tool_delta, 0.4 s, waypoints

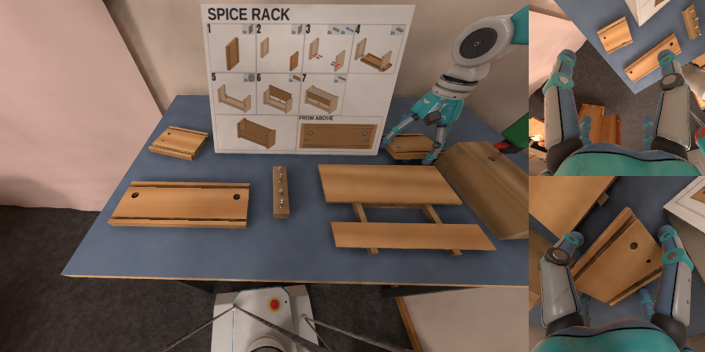R 379 308 346, 0 100 -9, -3 9 100, 112, tips 0 -63 123, 73 0 123, 0 63 123, -73 0 123. L -260 -20 322, 0 100 0, 100 0 9, 126, tips 0 73 123, 73 0 123, 0 -73 123, -73 0 123. Base. Head -5 52. Camera 330, 0 79 62, 100 0 0

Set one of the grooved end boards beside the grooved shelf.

R500500500500500500465t500524501i490500502m500475501r510500502 L500500500 E499500
